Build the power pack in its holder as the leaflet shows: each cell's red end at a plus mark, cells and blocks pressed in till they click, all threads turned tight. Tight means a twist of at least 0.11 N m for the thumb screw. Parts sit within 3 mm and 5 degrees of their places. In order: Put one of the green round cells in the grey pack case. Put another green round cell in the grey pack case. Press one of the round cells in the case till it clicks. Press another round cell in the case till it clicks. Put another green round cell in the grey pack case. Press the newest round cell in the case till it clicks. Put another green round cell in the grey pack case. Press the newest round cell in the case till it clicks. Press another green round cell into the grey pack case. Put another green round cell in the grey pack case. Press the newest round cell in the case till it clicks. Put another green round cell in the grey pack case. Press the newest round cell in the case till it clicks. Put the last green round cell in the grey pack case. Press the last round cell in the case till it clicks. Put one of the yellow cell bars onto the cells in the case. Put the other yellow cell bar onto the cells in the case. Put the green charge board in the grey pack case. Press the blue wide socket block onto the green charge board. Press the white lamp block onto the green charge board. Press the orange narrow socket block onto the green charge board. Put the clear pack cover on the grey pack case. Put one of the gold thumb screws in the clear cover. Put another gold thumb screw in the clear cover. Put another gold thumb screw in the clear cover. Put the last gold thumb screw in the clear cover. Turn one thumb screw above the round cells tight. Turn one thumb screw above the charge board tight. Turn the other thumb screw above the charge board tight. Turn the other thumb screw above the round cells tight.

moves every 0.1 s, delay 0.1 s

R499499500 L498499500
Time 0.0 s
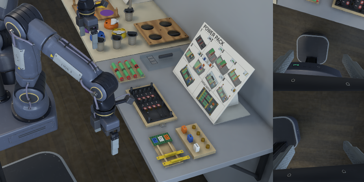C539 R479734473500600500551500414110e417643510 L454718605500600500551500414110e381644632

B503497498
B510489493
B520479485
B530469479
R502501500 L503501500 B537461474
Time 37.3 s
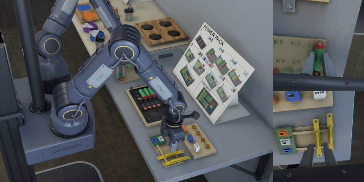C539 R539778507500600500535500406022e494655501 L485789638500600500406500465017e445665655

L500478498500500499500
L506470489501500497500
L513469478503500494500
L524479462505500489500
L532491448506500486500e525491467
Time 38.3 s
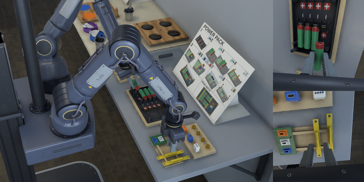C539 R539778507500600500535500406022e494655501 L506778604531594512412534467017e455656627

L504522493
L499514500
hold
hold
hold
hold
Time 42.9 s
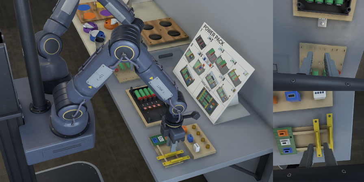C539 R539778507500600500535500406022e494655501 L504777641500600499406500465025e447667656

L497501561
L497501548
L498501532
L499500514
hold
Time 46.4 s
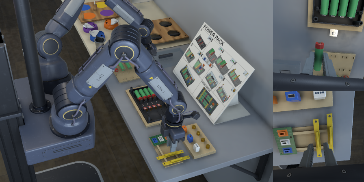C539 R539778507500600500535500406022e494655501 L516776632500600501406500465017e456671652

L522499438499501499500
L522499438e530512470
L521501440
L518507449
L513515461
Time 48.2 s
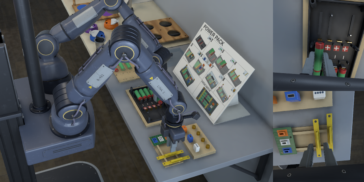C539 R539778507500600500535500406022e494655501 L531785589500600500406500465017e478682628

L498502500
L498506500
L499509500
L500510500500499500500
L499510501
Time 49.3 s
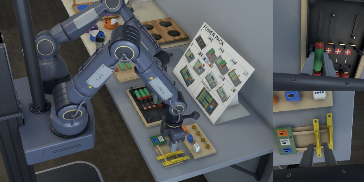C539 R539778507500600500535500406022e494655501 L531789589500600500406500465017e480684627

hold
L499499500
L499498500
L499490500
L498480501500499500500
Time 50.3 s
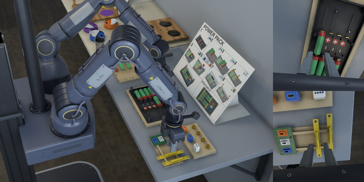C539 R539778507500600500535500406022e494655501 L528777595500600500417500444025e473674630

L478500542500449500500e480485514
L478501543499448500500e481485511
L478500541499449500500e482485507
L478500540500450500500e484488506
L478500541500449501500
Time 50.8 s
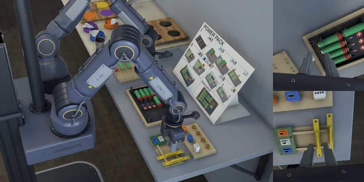C539 R539778507500600500535500406022e494655501 L518777616501600500493500400025e462665636

L479501542500449501500
L478501542500449500500
L479501540500450500500
L478500541500449500500
L479500541500450500500
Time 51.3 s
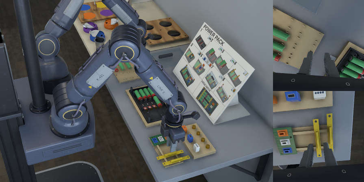C539 R539778507500600500535500406022e494655501 L507777638500600500575500434025e454660639

L478500542500449500500
L479501539500452500500
L481501536500456500500
L486500527501467500500
L491500517501479500500
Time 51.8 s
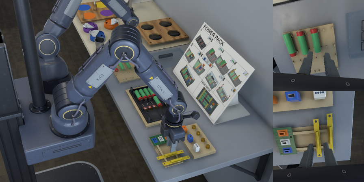C539 R539778507500600500535500406022e494655501 L497778659500600499599500516025e450659641

L496499507500490500500
L498499502
hold
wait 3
L499500499
hold
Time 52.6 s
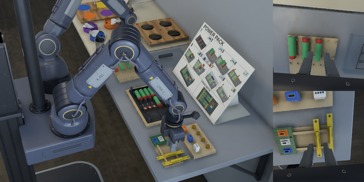C539 R539778507500600500535500406022e494655501 L495778663500600500594500535025e450659641

L499500499
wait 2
L500510499
L500520498500499500500
L500525498
L499523499500500500475
L499514500
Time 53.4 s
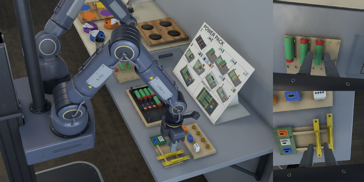C539 R539778507500600500535500406022e494655501 L496785662500600500593500536025e454662642

L499505500
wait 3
L499499500
hold
hold
L499490500
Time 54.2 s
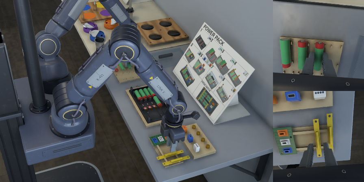C539 R539778507500600500535500406022e494655501 L495789662500600500594500535017e456664643

L500480499500501500500
L501472494500507501500
L504470486500516502500
L508477475500530503500e493491493
L511489466500541505500e503499494
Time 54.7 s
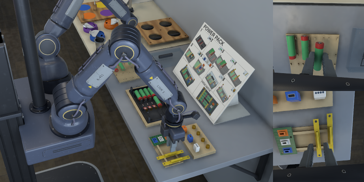C539 R539778507500600500535500406022e494655501 L496779660499600500597501525017e451659640

L513497461500546506500
L514499460501549506500
L514499461502548506500
L514499460503549505500
L515499461504549504500
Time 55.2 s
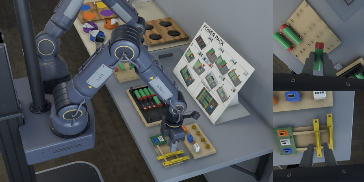C539 R539778507500600500535500406022e494655501 L503776641491599506584511447017e456659635

L515500461505549503500
L516500461506549503500
L517499462506548502500
L517498462506548500500
L517499461505548499500
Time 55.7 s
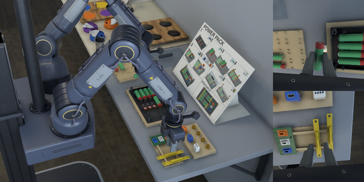C539 R539778507500600500535500406022e494655501 L511776620497597522511523403017e462661623

L518499459505549498500
L519499459505549497500
L519499458505549496500e505503490
L518501460504547495500
L514508467503538496500
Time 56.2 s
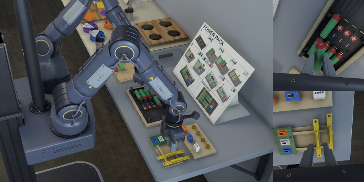C539 R539778507500600500535500406022e494655501 L521776598523595523433532433017e465661615

L509516474502529497500
L505521486500515498500
L501520496
L499512501
hold
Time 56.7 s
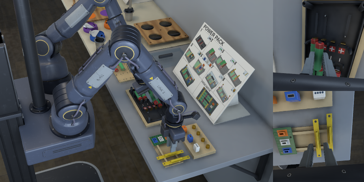C539 R539778507500600500535500406022e494655501 L526784587535593513413537467017e470666610

hold
hold
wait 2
L499499502
hold
hold
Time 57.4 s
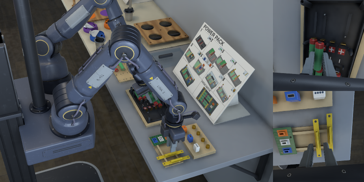C539 R539778507500600500535500406022e494655501 L526785588535593513413537467017e471666610

hold
L499502500
L499505500
L499507500
L499507500500500500510
L498504500500501500508
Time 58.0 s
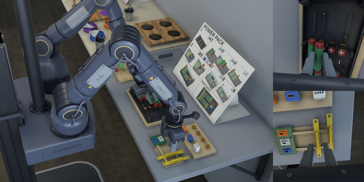C539 R539778507500600500535500406022e494655501 L526787588535593513413537467017e471667609

L498502501
L498501501500500500500
hold
hold
hold
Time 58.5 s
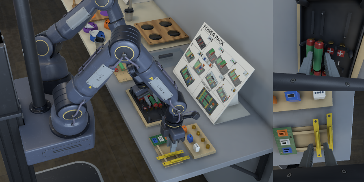C539 R539778507500600500535500406022e494655501 L525788587535593513413537467025e472668608

L498497500500500501500
L496493500499500503500
L494491499497500508500
L493492498494500514500
L492494497492500519500
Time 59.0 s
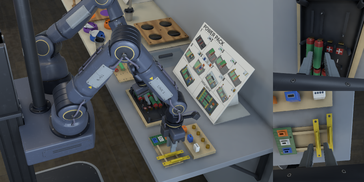C539 R539778507500600500535500406022e494655501 L524786587530595512411532467025e471668612

L492496497492500520500
L493499498493500516500
L495502498495500511500
L497506499
L498509500
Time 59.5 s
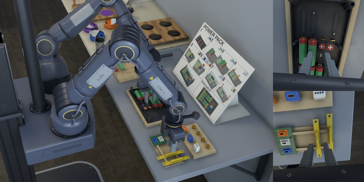C539 R539778507500600500535500406022e494655501 L521784586501600501406502465025e475676626

L498509500
hold
hold
L499496500
L498486501500499501500
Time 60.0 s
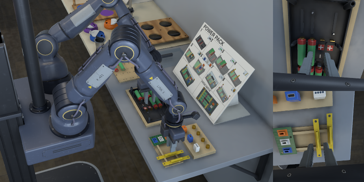C539 R539778507500600500535500406022e494655501 L521786586501600500406501465025e476677626

L496476507500492500500
L492473515500483500500
L486481526500469500500
L482491536500456500500
L479498541500450500500
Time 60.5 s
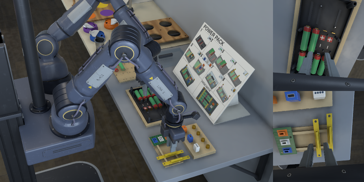C539 R539778507500600500535500406022e494655501 L518776592500600500418500443025e469670629

L479500542500449500500
L479501541500451500500
L479501542500449500500
L479500541500450500500e483490509
L479500541500450500500
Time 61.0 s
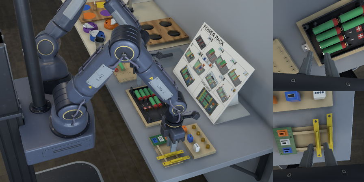C539 R539778507500600500535500406022e494655501 L508777613500600500495500400025e458661633

L479501542500449500500
L479501541500449500500
L479501541500449500500
L480500540500450500500
L479501540500451500500
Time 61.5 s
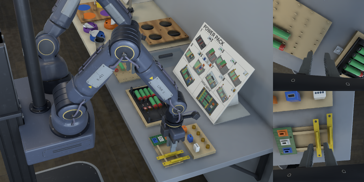C539 R539778507500600500535500406022e494655501 L498777635500600500577499436025e450656637

L480501540500451500500
L481501539500453501500
L483500535501458500500
L486500526501468500500
L491500515500480500500
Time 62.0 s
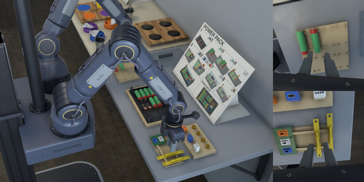C539 R539778507500600500535500406022e494655501 L489778656500600500599500517025e447655639

L495500508500490500500
hold
hold
hold
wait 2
L500500498
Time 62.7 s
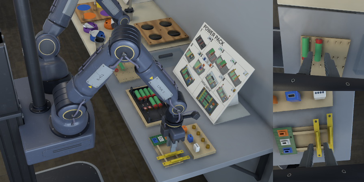C539 R539778507500600500535500406022e494655501 L487778660500600500594500535025e446655640

hold
hold
hold
L499509499
L499519498
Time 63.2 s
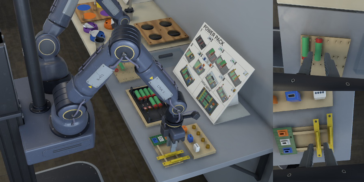C539 R539778507500600500535500406022e494655501 L487778660500600500594500535025e446655639

L499524498
L499522499500499500475
L499514500
hold
hold
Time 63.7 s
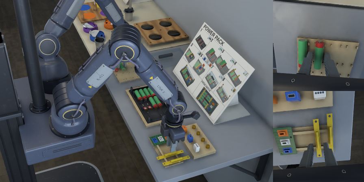C539 R539778507500600500535500406022e494655501 L487788659500600500594500535025e453661642

hold
hold
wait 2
L499490500
L499480499500501500500
L501472494500507501500e483486494
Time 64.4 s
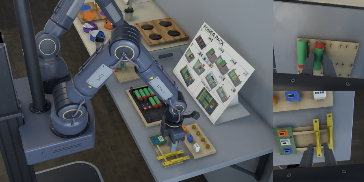C539 R539778507500600500535500406022e494655501 L487787659500600500594500535017e452660641

L504470487500516502500
L509478476499530504500
L513489466499541505500
L515497461500548506500
L516499461502549506500
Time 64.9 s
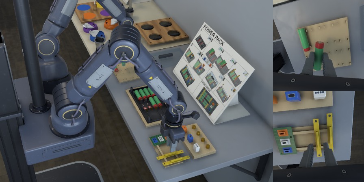C539 R539778507500600500535500406022e494655501 L490776650495600500600505497017e447655637

L516499461503548505500
L516499461503549505500
L516499461504549505500
L517499462505549504500
L518499463505548502500
